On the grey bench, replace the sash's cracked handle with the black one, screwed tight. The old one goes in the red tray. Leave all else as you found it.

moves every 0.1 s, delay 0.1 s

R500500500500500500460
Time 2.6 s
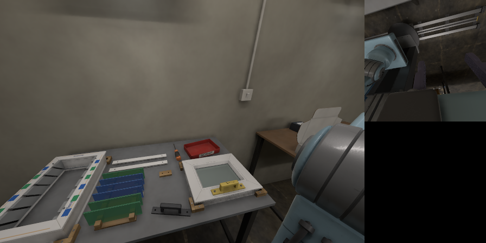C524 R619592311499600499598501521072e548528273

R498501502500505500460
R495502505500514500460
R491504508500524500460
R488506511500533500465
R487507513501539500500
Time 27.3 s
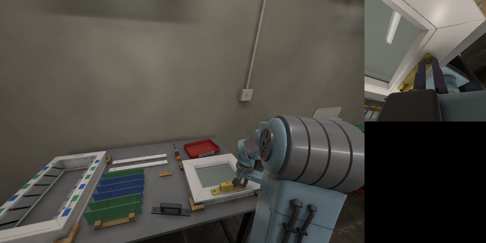C524 R570628352500600500574500432013e547530289

R502500502500551501500
R503500501500552501500
R503500500500550500500
R503500500500550500500
R502500500500552501500
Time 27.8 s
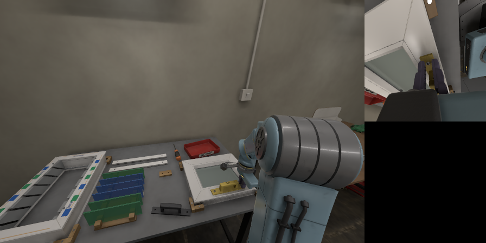C524 R572628352501600500487500401013e546531290

R503500499500552501500
R503500499500551500500
R502500498500550500500
R501500498500551501500
R501500497500551501500
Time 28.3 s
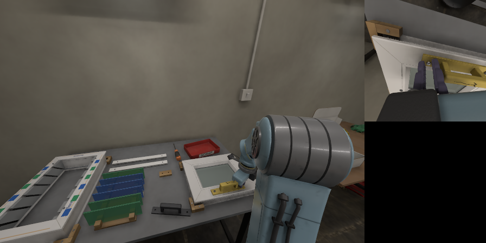C524 R573628352500600500415500447013e544531291

R501500497500550500500
R499500498500547500500
R498500499501537500500
R499500499501521500500
hold
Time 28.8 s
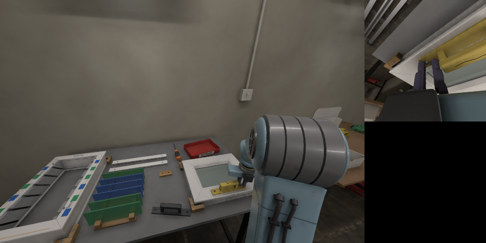C524 R572628351500600500403500525013e543530290

hold
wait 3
R500501500
hold
hold
hold
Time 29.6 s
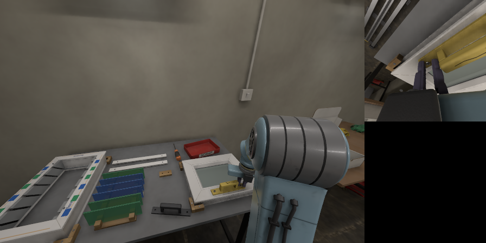C524 R573629351500600500404500527013e543530290

R499500500500493500487
R499500501500483500500
R500500501500468500500
R500500502499456500500
R500500502499451499500
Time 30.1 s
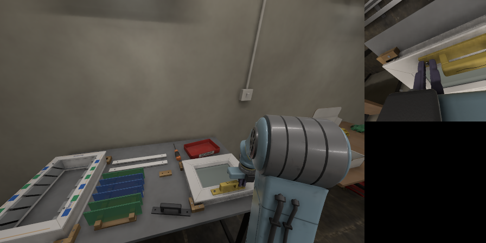C524 R572629351500600500400500492008e543530290

R499500502500448499500
R499500502500449500500
R499500502500449500500
R499500501500449499500
R499500501500448499500
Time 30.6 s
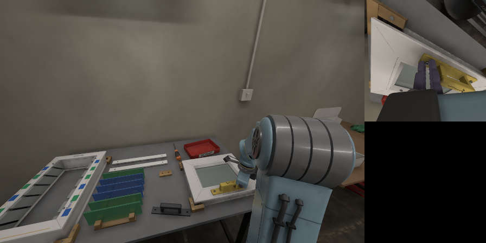C524 R572629352500600500450500414007e545531290

R499500501500448500500
R498500501500449500500
R498500500500449499500
R498500500500449499500
R499500500500448499500
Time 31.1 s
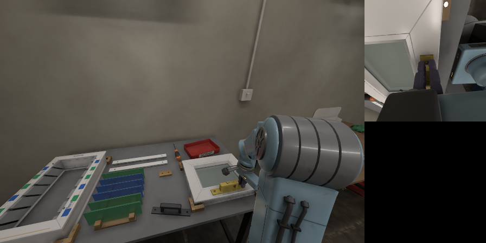C524 R571629352500600500543500410007e546530290

R499500499500448500500
R499500499501449500500
R499500499501450499500
R500500499500450499500
R500500499500451499500
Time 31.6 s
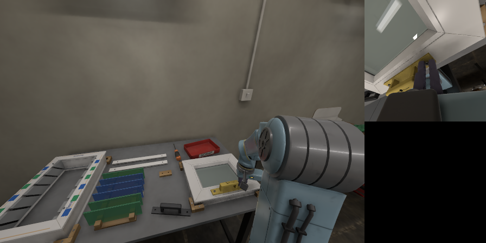C524 R570629351500600500599500484007e547530288

R500500499500452500500
R500500499500450500500e505499497
R501500499500451499500
R501500499500451499500
R501500499500451500500
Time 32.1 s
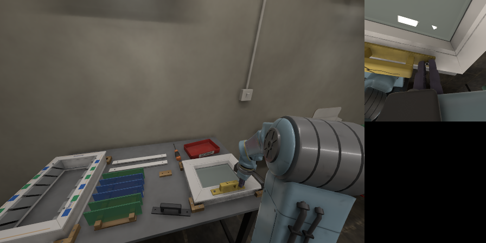C524 R571629350500600500572500569007e548530287

R501500499500450500500
R502500499500450500500
R502500500500453500500
R502500500500456500500
R501500500500462500500
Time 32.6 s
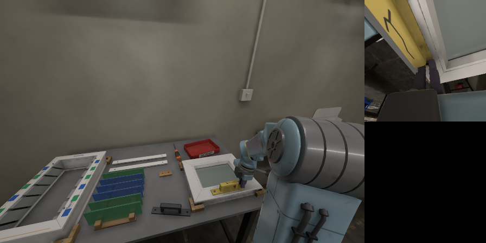C524 R571629350500600500489500599007e549530287

R501500500500479500500
hold
hold
R500500500500507500510
R500500499500517500505
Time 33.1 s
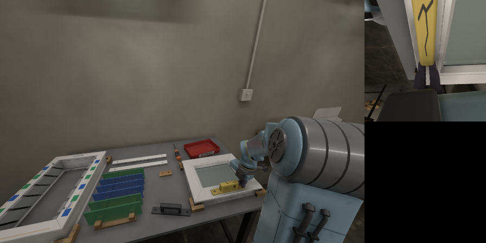C524 R572629350500600500465500594007e550530287

R499500499500531500500
R498500498500543500500
R497500499500548500500
R497500500500549500500
R497500501500549500500
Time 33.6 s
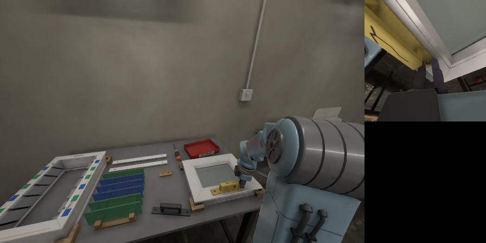C524 R571629349500600500542500591012e548530287

R498500502500549501500
R498500502500550501500
R499500502500550500500
R499500502500548500500
R500500503500549500500
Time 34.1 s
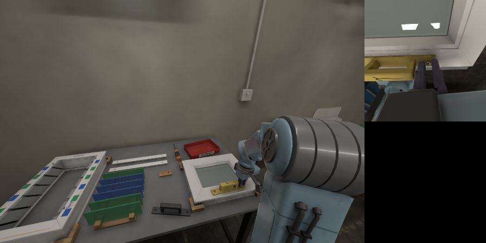C524 R570629350500600500598500521012e547530288

R500500503500549500500
R500500503500550500500
R501500503500550501500
R502500503500550501500
R502500502500552500500
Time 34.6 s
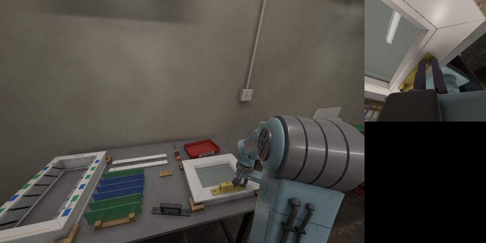C524 R570629352500600500580500440012e547530289

R502501501500551500500
R502500501500551501500
R503500501500551501500
R503500500500552500500
R503500499500551500500
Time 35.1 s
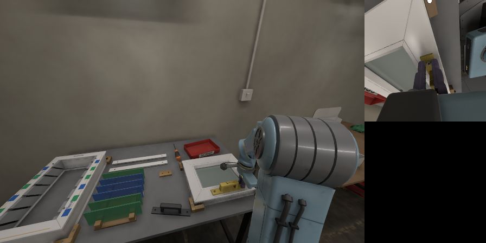C524 R572629352500600500487500401012e545531291

R503500499500552501500
R502500499500552501500
R502500498500551500500e501500498
R502500497500552500500
R502500497500551500500
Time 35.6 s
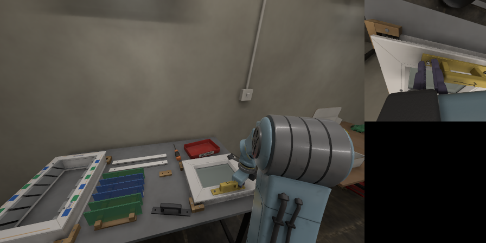C524 R573629352500600500416500447012e545531291

R500500498500551500500
R499500498501547500500
R498500498501538501500
R499500499500520501500
hold
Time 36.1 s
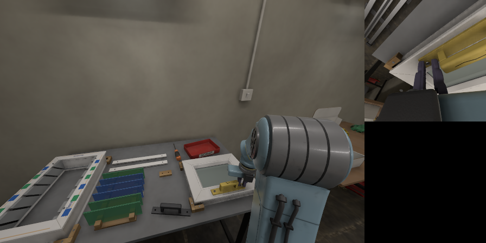C524 R572629351500600500403500525012e543530290

R500500500
hold
R500500500500498500488
R500500500500491500500
R499500501500481499500
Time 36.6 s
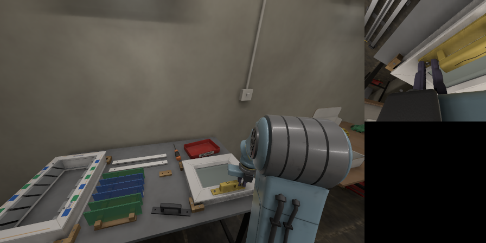C524 R572629351500600500402500521008e544530290

R500500501500465499500
R500500502500454500500
R500500502500449500500
R500500502500448500500
R499500501500449499500
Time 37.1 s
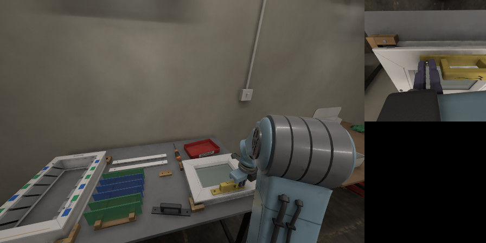C524 R572628351500600500413500451007e544530290

R499500501500449499500
R499500501500450499500
R499500501500448499500
R499500501500448499500
R499500500500449499500
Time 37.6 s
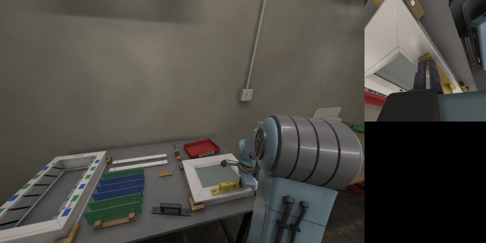C524 R571628352500600500491500400007e545530290

R499500500500449499500
R499500500500449499500
R499500500500449499500
R499500499500449499500
R499500499500450499500
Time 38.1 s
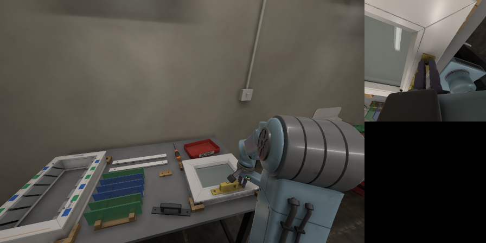C524 R571628351500600500577500436007e546530289

R499500499500450499500
R500500499500450499500
R500500499500450500500
R500500499500451500500
R500500499501450499500
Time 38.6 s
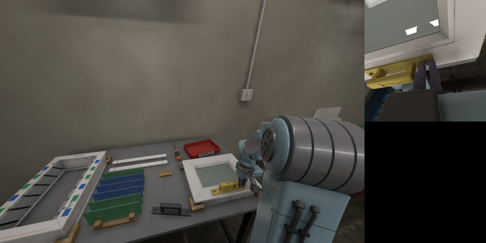C524 R570628351500600500597500524007e547530288

R501500499501450499500
R501500499500452500500
R501500499500451500500
R501500499500451499500
R502500500500450499500
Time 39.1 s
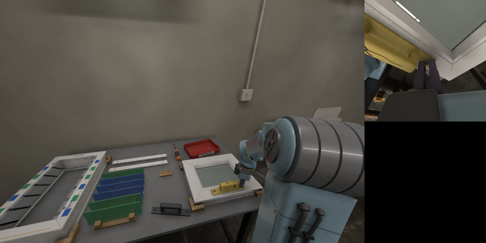C524 R571628350500600500530500595007e548530287

R502500500500452500500
R501500500500456500500
R501500500500466500500
R501500500499483500500
hold
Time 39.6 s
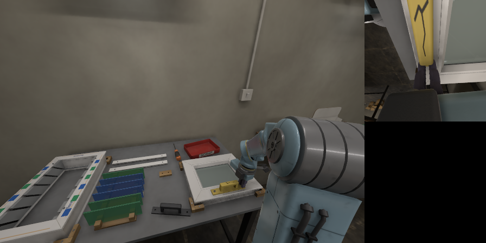C524 R572628350500600500465500594007e549530287

R500500500
hold
R500499500
R500497500
R500496500
hold
R500499500
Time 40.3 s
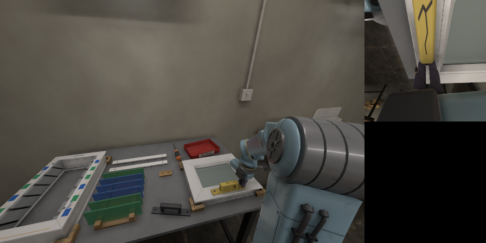C524 R572627350500600500463500593007e549530286

hold
hold
R500496500
R500491500
R500484500
R500478500
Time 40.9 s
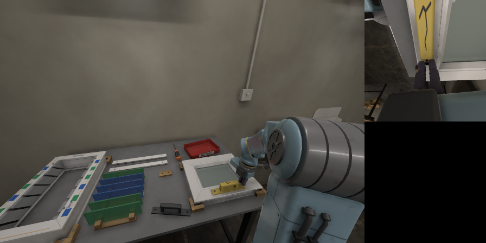C524 R572624350500600499463500593007e548530285

R497475500
R492474501500502500500
R480479505500506500500
R467486509500510500500
R454493513500513500500
